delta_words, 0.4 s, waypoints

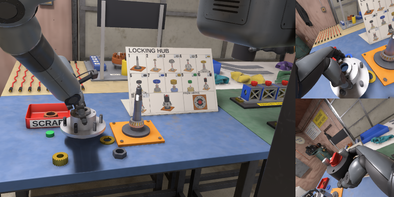R 376 160 1032, -95 26 -15, -16 1 99, 77, tips 10 1 123, 28 93 125, 6 95 125, -17 96 121. L -184 403 854, 31 94 12, 36 0 -93, 75, tips 12 -1 124, 28 -92 125, 6 -93 125, -14 -43 56. Base. Camera 505, 3 36 93, 100 -8 0

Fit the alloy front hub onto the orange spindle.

R right 2 up 2 near 2 tipaway 0 close 15t509542496i499476500m499486499r501494501 L right 17 up 122 away 5 tipaway 0 close 15t506457495i498521499m500521497r500500500 B500500500
